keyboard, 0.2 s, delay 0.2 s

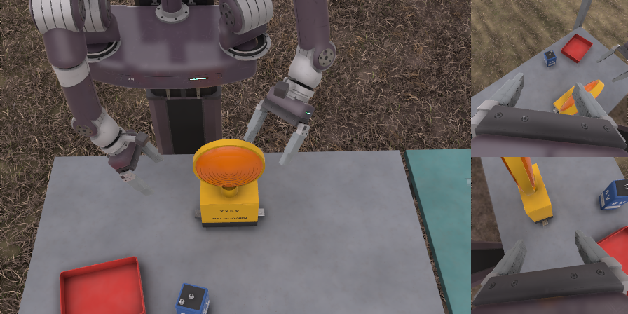R -206 1052 738, 54 84 -9, -14 -2 -99, 94. L 72 866 678, -43 71 -55, -70 12 70, 94. Base. Camera 1266, 0 80 60, 100 0 0

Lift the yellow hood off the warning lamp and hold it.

R> a2 f12 w1 q3 j2 L> a10 f8 w12 i2 e8 l2
